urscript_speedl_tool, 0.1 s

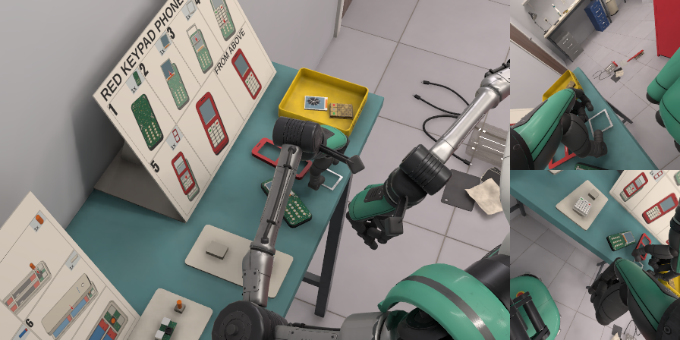R 234 1153 755, 25 96 -12, -86 28 42, 0, tips 21 44 80, 17 48 125, 6 44 74, -10 40 66, -22 38 60. L 159 1149 906, 1 100 -2, -55 -1 -84, 24, tips 17 -19 107, 17 -74 108, 6 -43 74, -10 -40 65, -21 -38 59. Base. Camera 1164, 2 78 62, 100 -2 0

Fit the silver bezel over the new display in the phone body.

speedl(in_tool([0.000, 0.000, 0.000, 0.00, 0.00, 0.00]), a=5) # right
rq_move(255) # right
set_thumb([0.000, 0.000, 0.000]) # right
set_index([0.000, 0.000, 0.000]) # right
set_middle([0.000, 0.000, 0.000]) # right
set_ring([0.000, 0.000, 0.000]) # right
set_little([0.000, 0.000, 0.000]) # right
speedl(in_tool([0.000, -0.005, -0.006, -0.01, 0.01, -0.02]), a=5) # left
rq_move(189) # left
set_thumb([0.000, 0.000, 0.000]) # left
set_index([0.000, 0.000, 0.000]) # left
set_middle([0.000, 0.000, 0.000]) # left
set_ring([0.000, 0.000, 0.000]) # left
set_little([0.000, 0.000, 0.000]) # left
set_base([0.000, 0.000, 0.00])
